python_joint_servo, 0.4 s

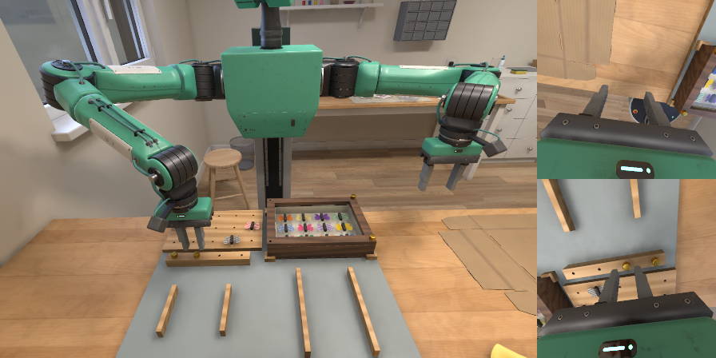R joints 103 38 -115 100 97 -72 57, 597 -194 82, 0 0 -100, 1 -100 0, 26. L joints 87 75 -82 116 -89 95 -139, 489 409 162, 0 0 -100, 0 -100 0, 60. Torso joints 583. Base. Camera 1024 -3 528, -85 -2 -53, 0 100 -3
right.servo_j([1.790, 0.670, -2.003, 1.739, 1.696, -1.248, 1.002])
right.gripper.move(0.026)
left.servo_j([1.526, 1.310, -1.437, 2.018, -1.546, 1.659, -2.429])
left.gripper.move(0.060)
torso.move(0.583)
base.move(0.000, 0.000, 0.000)

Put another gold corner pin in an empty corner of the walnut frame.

right.servo_j([1.757, 0.666, -2.010, 1.731, 1.669, -1.224, 1.008])
